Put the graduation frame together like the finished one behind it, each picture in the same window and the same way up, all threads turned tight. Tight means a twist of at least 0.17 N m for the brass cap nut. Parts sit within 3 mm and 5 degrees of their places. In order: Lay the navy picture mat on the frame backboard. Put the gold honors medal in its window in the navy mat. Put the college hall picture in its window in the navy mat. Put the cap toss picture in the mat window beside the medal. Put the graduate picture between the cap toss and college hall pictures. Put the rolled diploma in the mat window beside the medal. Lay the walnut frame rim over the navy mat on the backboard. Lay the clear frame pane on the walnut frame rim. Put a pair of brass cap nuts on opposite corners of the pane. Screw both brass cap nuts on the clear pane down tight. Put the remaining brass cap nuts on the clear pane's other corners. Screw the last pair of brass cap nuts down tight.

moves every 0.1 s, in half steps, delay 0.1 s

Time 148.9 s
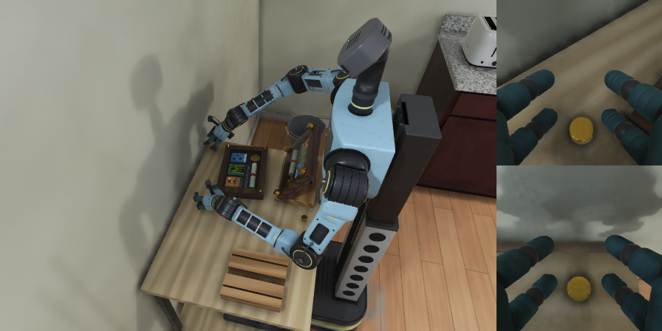C547 R450760531437577515523500597039t519473631i519528631m481528631r481473631e552687546 L451759450449552569580500560038t519528631i519473631m481473631r481528631e543727370

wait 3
R500498496 L501498497
hold
R500498496
hold
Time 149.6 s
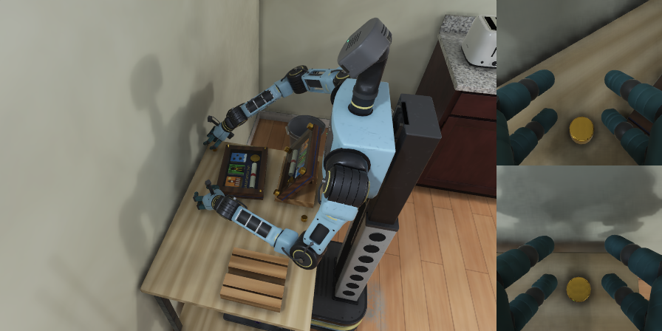C547 R450760531437577515523500597039t519473631i519528631m481528631r481473631e551687545 L451759450449552569580500560038t519528631i519473631m481473631r481528631e543727370

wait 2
R507506497t500502500i500496499m500496499r500503499 L506510498t500498500i500502500m500502500r500497500
R512516497500502500500t500506499i500490498m500490498r500510498 L510520498t500494498i500509498m500509498r500491498
R514524497t500502499i500496499m500496499r500504499 L510528498t500498500i500503500m500503500r500497500
R509528496t500499501i500501501m500502501r500499501 L507530497t500493499i500510498m500510498r500490498
